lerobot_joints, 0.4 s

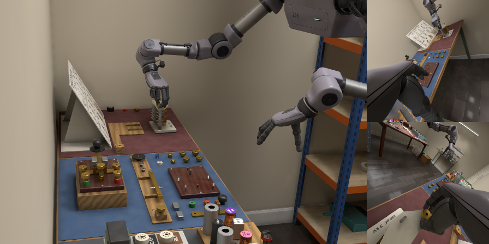R joints 32 22 60 57 -105 -103, 498 -357 132, -1 4 -100, -16 99 4, 22, tips 15 27 124, 22 64 125, 5 64 125, -11 40 66, -27 37 59. L joints -17 37 127 56 -68 -30, 369 289 189, 3 -4 -100, -64 77 -5, 96, tips 15 12 123, 26 -105 124, 5 -106 125, -16 -106 122, -40 -102 103. Torso joints 564. Base. Camera 1228 1324 721, -42 -84 -34, -90 43 5
{"right_j1.pos": 32.0, "right_j2.pos": 21.7, "right_j3.pos": 59.9, "right_j4.pos": 56.6, "right_j5.pos": -105.5, "right_j6.pos": -103.0, "right_grip.pos": 23, "right_thumb_x.pos": 15.0, "right_thumb_y.pos": 27.0, "right_thumb_z.pos": 124.3, "right_index_x.pos": 22.0, "right_index_y.pos": 63.9, "right_index_z.pos": 125.5, "right_middle_x.pos": 5.0, "right_middle_y.pos": 63.6, "right_middle_z.pos": 125.1, "right_ring_x.pos": -11.3, "right_ring_y.pos": 39.8, "right_ring_z.pos": 66.3, "right_little_x.pos": -27.0, "right_little_y.pos": 37.4, "right_little_z.pos": 59.1, "left_j1.pos": -16.8, "left_j2.pos": 36.8, "left_j3.pos": 126.6, "left_j4.pos": 55.6, "left_j5.pos": -67.9, "left_j6.pos": -30.3, "left_grip.pos": 100, "left_thumb_x.pos": 15.0, "left_thumb_y.pos": 12.0, "left_thumb_z.pos": 123.1, "left_index_x.pos": 25.9, "left_index_y.pos": -105.4, "left_index_z.pos": 124.4, "left_middle_x.pos": 5.0, "left_middle_y.pos": -106.2, "left_middle_z.pos": 125.3, "left_ring_x.pos": -16.1, "left_ring_y.pos": -106.3, "left_ring_z.pos": 121.7, "left_little_x.pos": -39.7, "left_little_y.pos": -102.0, "left_little_z.pos": 103.2, "t1.pos": 564.4, "forward.pos": 0.0, "left.pos": 0.0, "turn_left.pos": 0.0}

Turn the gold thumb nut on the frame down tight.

{"right_j1.pos": 12.2, "right_j2.pos": 28.2, "right_j3.pos": 86.2, "right_j4.pos": 61.8, "right_j5.pos": -77.7, "right_j6.pos": -60.0, "right_grip.pos": 3, "right_thumb_x.pos": 15.8, "right_thumb_y.pos": 41.3, "right_thumb_z.pos": 120.6, "right_index_x.pos": 21.0, "right_index_y.pos": 56.2, "right_index_z.pos": 123.1, "right_middle_x.pos": 5.0, "right_middle_y.pos": 57.3, "right_middle_z.pos": 121.9, "right_ring_x.pos": -11.3, "right_ring_y.pos": 39.9, "right_ring_z.pos": 61.0, "right_little_x.pos": -27.0, "right_little_y.pos": 37.4, "right_little_z.pos": 55.8, "left_j1.pos": -16.8, "left_j2.pos": 36.7, "left_j3.pos": 126.7, "left_j4.pos": 55.5, "left_j5.pos": -67.9, "left_j6.pos": -30.3, "left_grip.pos": 100, "left_thumb_x.pos": 15.0, "left_thumb_y.pos": 12.0, "left_thumb_z.pos": 123.1, "left_index_x.pos": 25.9, "left_index_y.pos": -105.4, "left_index_z.pos": 124.4, "left_middle_x.pos": 5.0, "left_middle_y.pos": -106.2, "left_middle_z.pos": 125.3, "left_ring_x.pos": -16.1, "left_ring_y.pos": -106.3, "left_ring_z.pos": 121.7, "left_little_x.pos": -39.7, "left_little_y.pos": -102.0, "left_little_z.pos": 103.2, "t1.pos": 564.4, "forward.pos": 0.1, "left.pos": 0.0, "turn_left.pos": 0.0}
